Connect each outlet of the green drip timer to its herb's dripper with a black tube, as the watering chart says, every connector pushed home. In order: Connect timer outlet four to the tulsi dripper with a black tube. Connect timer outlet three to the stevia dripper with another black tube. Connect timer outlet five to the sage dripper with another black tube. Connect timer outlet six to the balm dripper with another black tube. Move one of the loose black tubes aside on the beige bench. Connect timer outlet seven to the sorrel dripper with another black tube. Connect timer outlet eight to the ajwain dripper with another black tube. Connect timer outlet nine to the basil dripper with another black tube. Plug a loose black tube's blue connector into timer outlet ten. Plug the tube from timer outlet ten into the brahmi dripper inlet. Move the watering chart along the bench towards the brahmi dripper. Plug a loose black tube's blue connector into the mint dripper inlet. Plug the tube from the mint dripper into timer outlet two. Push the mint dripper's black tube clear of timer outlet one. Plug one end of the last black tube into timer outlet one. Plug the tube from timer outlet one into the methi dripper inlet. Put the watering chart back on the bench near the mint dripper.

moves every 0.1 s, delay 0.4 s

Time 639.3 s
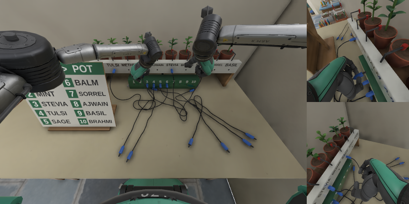C550 R545568358471580552595530507015t517526607i518568608m506544574r490540566l478539559e602512282 L484589374523589539597475500001t519466607i518444609m507455562r490457556l478458551e435527300 E500543

L500499505
L500498504
L500497503
L500495502t500488494
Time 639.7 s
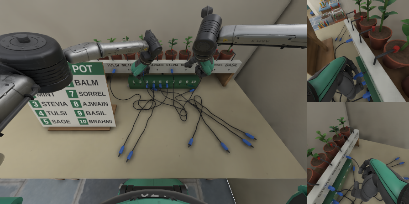C550 R545568358471580552595530507015t517526607i518568608m506544574r490540566l478539559e602512282 L484589378523591536597475500002t519466607i518444609m507455562r490457556l478458551e440528300 E500543

L500495502
L500496502
hold
hold
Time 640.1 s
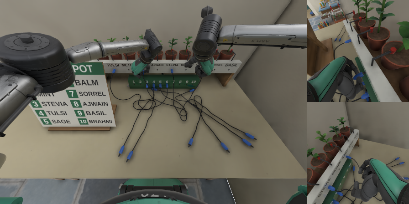C550 R545568358471580552595530507015t517526607i518568608m506544574r490540566l478539559e602512282 L484588380523590536597476500002t519466607i518444609m507455562r490457556l478458551e441528301 E500543

hold
L501499504t502481490i505519485m500500501
L501498506t502477486i505522481
L501498507i506522481
